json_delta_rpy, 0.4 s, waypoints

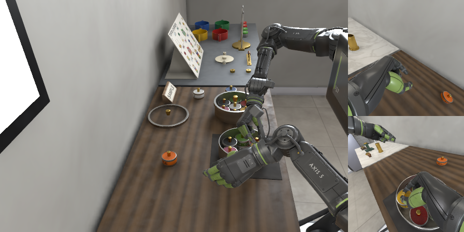R 337 -17 84, -38 62 -69, 86 52 0, 2, tips 15 33 124, 16 56 126, 6 45 62, -10 43 56, -22 42 51. L 491 240 186, 61 -46 -64, -61 -79 -1, 13, tips 15 -27 124, 15 -66 125, 7 -44 74, -10 -40 66, -21 -39 60. Base. Camera 466 875 778, 15 -83 -54, -99 -13 -7

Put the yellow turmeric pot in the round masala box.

{"right": {"position": {"x": -0.8, "y": -0.4, "z": -27.9}, "rotation": {"roll": 0.0, "pitch": -0.1, "yaw": -0.1}, "grip": 0.00, "thumb": {"thumb_x": 1.7, "thumb_y": 13.6, "thumb_z": -4.0}, "index": {"index_x": 2.0, "index_y": -12.9, "index_z": -4.9}, "middle": {"middle_x": 0.0, "middle_y": -0.1, "middle_z": -0.2}, "ring": {"ring_x": -0.1, "ring_y": 0.3, "ring_z": -0.2}, "little": {"little_x": 0.4, "little_y": 0.0, "little_z": 0.0}}, "left": {"position": {"x": 0.0, "y": -0.1, "z": 0.1}, "thumb": {"thumb_x": 0.1, "thumb_y": 0.2, "thumb_z": 0.0}, "index": {"index_x": -0.1, "index_y": 0.2, "index_z": 0.0}, "middle": {"middle_x": 0.0, "middle_y": 0.1, "middle_z": 0.0}, "little": {"little_x": 0.2, "little_y": 0.1, "little_z": 0.0}}, "base": {"forward": 0.0, "left": -0.2, "turn_left": 0.0}}
